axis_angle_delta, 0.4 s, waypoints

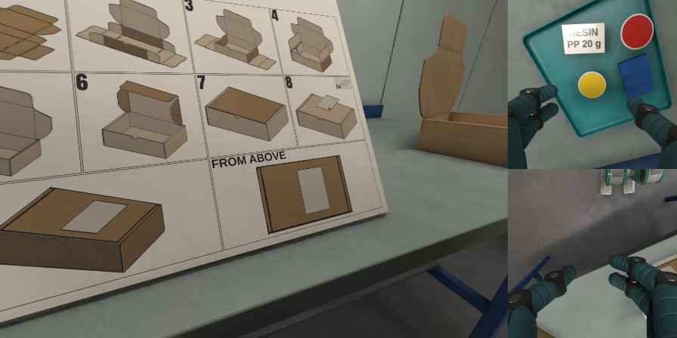R 313 -237 183, 1 0 -100, 0 100 0, 36, tips 0 -27 146, 12 26 146, -12 26 147. L 595 455 96, -1 -1 -100, -1 100 -1, 77, tips 0 48 145, 12 -46 147, -12 -46 147. Base. Head 4 22. Camera 197 6 154, 92 6 -38, 6 -100 0

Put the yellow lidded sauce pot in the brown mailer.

right position: -0.1 0.0 0.0; rotation: 0.99 -0.05 0.15 0.1; gripper: 3.6; thumb: 0.0 0.0 0.0; index: 0.0 0.0 0.0; middle: 0.0 0.0 0.0
left position: 0.5 0.0 0.0; rotation: 0.57 -0.53 -0.63 1.0; gripper: 7.7; thumb: 0.0 0.0 0.0; index: 0.0 0.0 0.0; middle: 0.0 0.0 0.0
base: 0.0 0.0 0.0
head: -0.1 -0.1
